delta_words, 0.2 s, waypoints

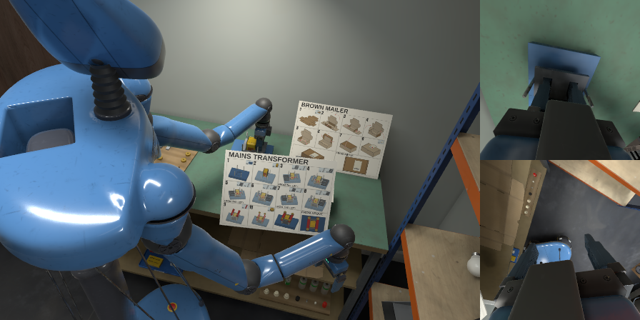R 344 1060 628, 0 100 0, 38 0 -93, 94. L 136 1010 1277, 0 100 0, -23 0 -97, 38. Base. Camera 1936, 3 65 76, 100 -4 0

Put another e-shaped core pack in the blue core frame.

R right 0 L left 1 up 3 tipaway 0 close 1 B500500500
